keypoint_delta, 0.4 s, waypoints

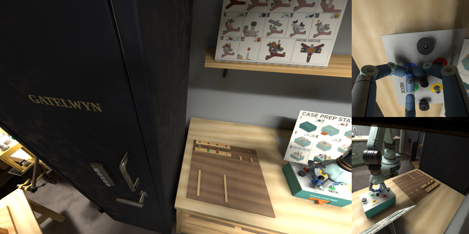R 642 613 260, 0 100 0, 74 0 67, 15, tips 0 -17 132, 14 7 132, -13 7 132. Base. Camera 1567, 0 65 76, 100 0 0

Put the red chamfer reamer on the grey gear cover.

R500491500496500496504500504t500498501i503503501m497502501 B500500500
